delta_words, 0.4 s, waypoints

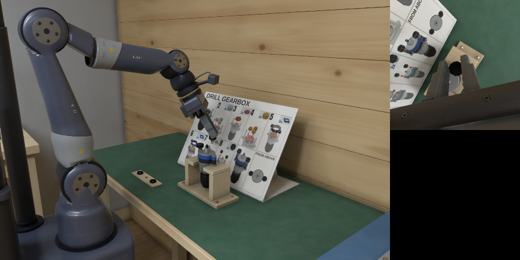R 51 282 944, 50 87 -5, -10 0 -99, 19. Base. Camera 492, 0 28 96, 100 1 0

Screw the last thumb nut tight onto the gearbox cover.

R right 3 down 31 away 9 ccw 7 close 19
